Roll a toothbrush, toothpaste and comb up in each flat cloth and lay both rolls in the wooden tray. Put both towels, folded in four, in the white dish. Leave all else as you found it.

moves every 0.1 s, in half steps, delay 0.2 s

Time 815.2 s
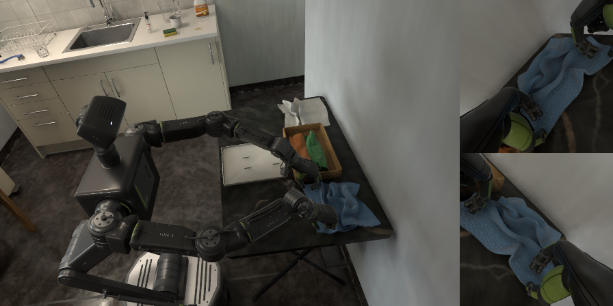C541 R548753427500600500597500524019t515529624i524563625m507563625r490540566l479539559e457703383 L544752473501600500401501517018t515470624i524437625m506437625r490460566l478460560e456697521

Rt501514496i499492498m499492497 Lt501486496l501500497
Rt501510497m499495498r500500497l501500497 Lt500491497r500500497
Rm500497499r500500497 Lt500498500i500501500m500502500r500500497l501500498
Rt500503500i500498500m500498500r500500497l501501498 Lt499502500m501501500l500500498
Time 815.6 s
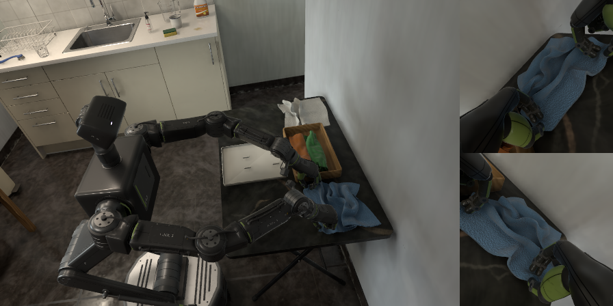C541 R548753426500600500597500524003t516539622i523557624m506557623r490540564l479540557e457703383 L544752472500600500401500517000t516458622i523444624m506442624r490460563l479460557e456697521

Rr500500497l500500498 Lt499501500r500500497l500500498
Rt501507498i499496499m500495499r500500497l500500498 Lt500495499i500503500m500504499l500500498
Rt501509497i499494498m500494498l500500498 Lt500492498i500504499m500505498r500499497l500499498
Rr500501497l500501498 Ll500499498
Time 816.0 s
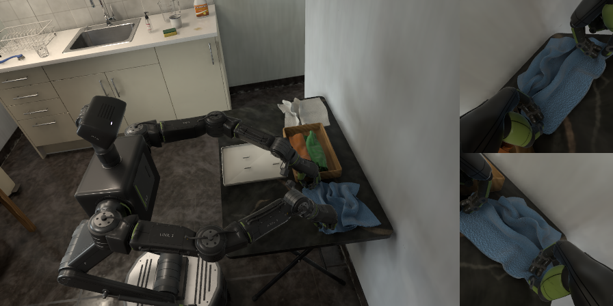C541 R548753426500600500597500524003t516539623i523557624m506557624r490540560l479540555e457703383 L543752472500600500401500517001t516459622i523444624m506442624r490460560l479460555e456697521

Rt501509497m500494498l500501498 Lt500492497i499504499m500506498l500499498
Lr499499499l500499498
Rr499501499l500501499 Lr499499499
Rl500501499 Li500503499l500499499
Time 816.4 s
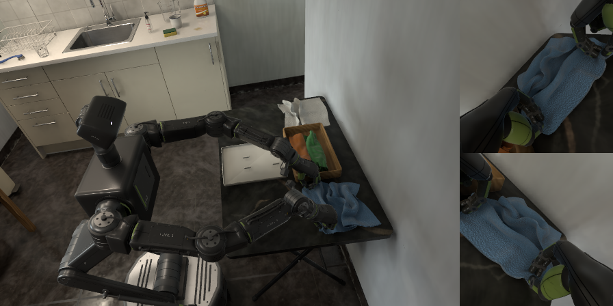C541 R548753426500600500597500524002t516539623i523556624m507556625r490541557l479541552e457703383 L543752472500600500401500517000t517457622i523447624m507443624r490459557l478459552e456697521

Rt501510496i499494498 Lt500492497r500499499
Rr500501499
Lr500499499
Rr500502499 Lm499506498
hold
R497498500 L497498500t500492497
R496492499 L494492500
R493484499m499494497 L493486502i499503499
R493478499 L494480503t500492497
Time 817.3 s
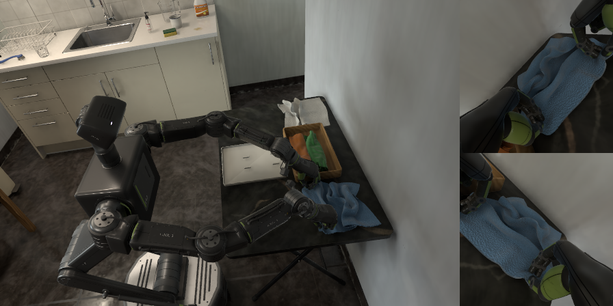C541 R548753427500600500597500524002t516539622i523555624m507556625r490543556l478542551e457703383 L543752472500600500401500517000t516456622i523448624m506444624r490457556l478458551e456697521

R493478499 L493478502
R494478497t501510497 L493478502
R494480497 L494480503m500506498
R494480497 L493480502
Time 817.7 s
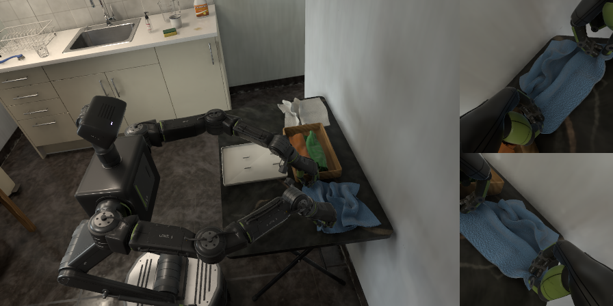C541 R547749426500600500597500524002t516539623i523556624m506556624r490543556l478542551e457701380 L542748473500600500401500517000t516456622i523447624m506444624r490457556l478458551e456695523

R493482499 L494482500
R494486500t501511496i499494498 L496488502t500491497m500506497
L497494500
hold
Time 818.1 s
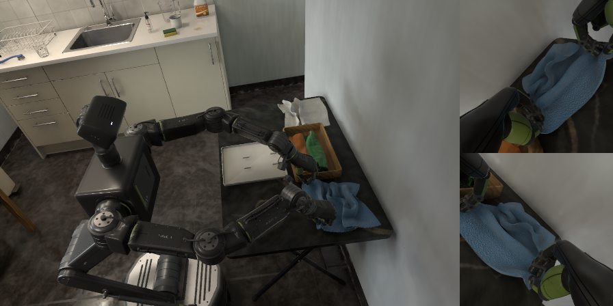C541 R546746426500600500597500524002t516539623i523556625m506556625r490543556l478542551e457700379 L541745473500600500401500517000t516457622i523448624m506445625r490457556l478458551e456694524

Li499504499
hold
R496496499 L497494500
R493482496 L496482502t500491496m500507497
R491466495500502500500 L494468503500498500500
R490458493 L493458502i500504498
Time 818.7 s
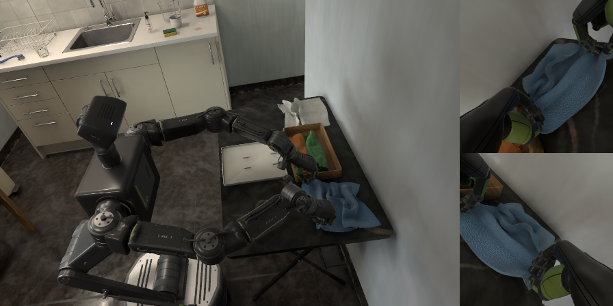C541 R546745426500600500597500524001t516539623i523556625m506556625r490543556l478542551e457700378 L541744473500600500401500517000t516456622i523448624m506444625r490457556l478458551e456693524

R487458493500502500500e498480487 L493458502
R487458493e498478487 L493458502500498500500
R486458495500502500500e500478489 L493458502
R486458495 L492458503e499474501
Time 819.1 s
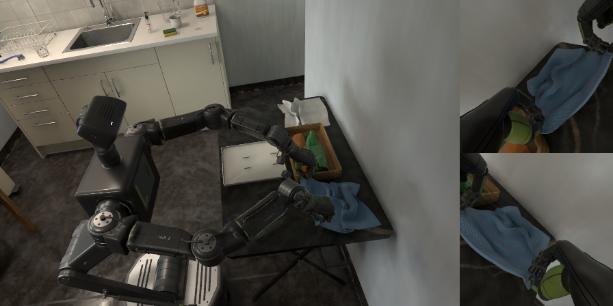C541 R544737424500600500597500523001t516539623i523556625m506556625r490543556l478542551e456695375 L540736474500600500401500516000t517457622i523448624m507445625r490457556l478458551e455689525

R486456495501502501500 L490456502
R484452496 L490452502500498500500
R484456496500502500500 L487456502
R486454498 L489454500500498500500
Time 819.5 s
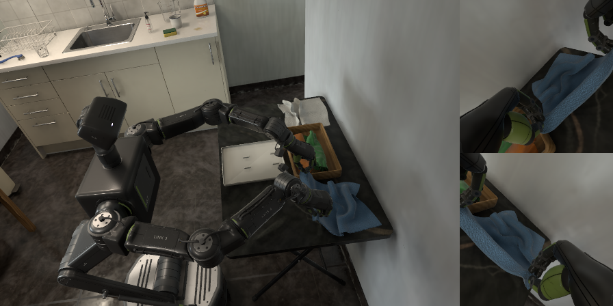C541 R541728423500600500598500522002t516539623i523556625m506556625r490543556l478542551e456691372 L539727474500600500401500515000t517457622i524448624m507445625r490457556l478458551e455684527

R484454496500502500500 L489454500
R483454498 L487452502
R483452498500502500500 L487452502500498500500
R482452499 L487452502
